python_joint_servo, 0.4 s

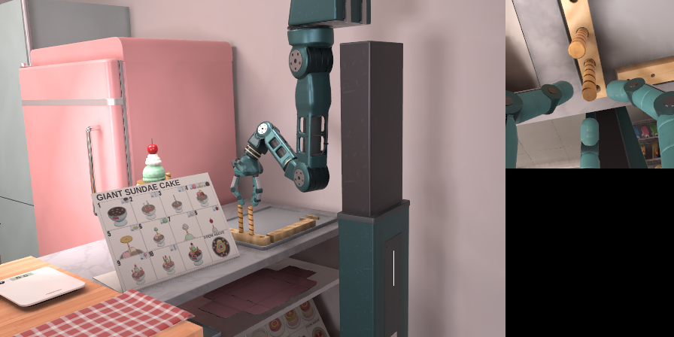R joints 21 -4 128 36 -101 130, 363 -38 158, 0 0 -100, -72 -69 0, 37, tips 0 -26 152, 23 14 153, -24 14 152. Torso joints 831. Base. Camera -756 1314 563, 62 -76 -16, -78 -63 -4
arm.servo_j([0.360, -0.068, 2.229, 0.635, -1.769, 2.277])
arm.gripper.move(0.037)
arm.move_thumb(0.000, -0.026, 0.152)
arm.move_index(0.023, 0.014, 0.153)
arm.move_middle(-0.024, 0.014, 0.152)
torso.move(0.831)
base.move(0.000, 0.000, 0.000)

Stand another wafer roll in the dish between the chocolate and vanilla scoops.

arm.servo_j([0.359, -0.100, 2.152, 0.625, -1.681, 2.212])
arm.gripper.move(0.021)
arm.move_thumb(0.000, -0.018, 0.152)
arm.move_index(0.015, 0.009, 0.153)
arm.move_middle(-0.018, 0.011, 0.152)
